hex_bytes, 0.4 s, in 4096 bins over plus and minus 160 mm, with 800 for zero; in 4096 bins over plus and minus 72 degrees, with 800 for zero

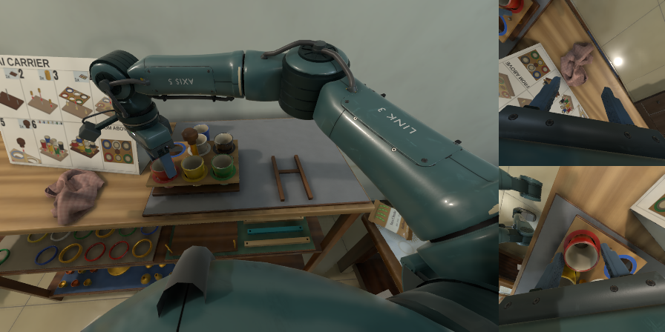R -211 323 317, 0 100 0, -75 -1 66, 61. L -458 175 231, 3 99 13, -73 11 -68, 70. Base. Head -14 46. Camera 1211, 0 72 70, 100 0 0

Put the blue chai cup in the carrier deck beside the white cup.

74A84C4998007F67EB7178008008008008008005C4800800800800800
